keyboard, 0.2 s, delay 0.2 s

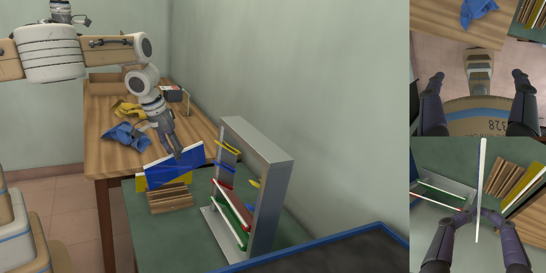R -51 401 675, 36 93 8, -61 16 78, 0, tips 0 -7 145, 0 8 146. L -442 220 935, 0 100 0, 60 0 -80, 126, tips 0 75 146, 0 -74 147. Base. Camera 574, 4 44 90, 100 -8 0

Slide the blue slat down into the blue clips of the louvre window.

R> d5 r8 s15 k2 q7 l4
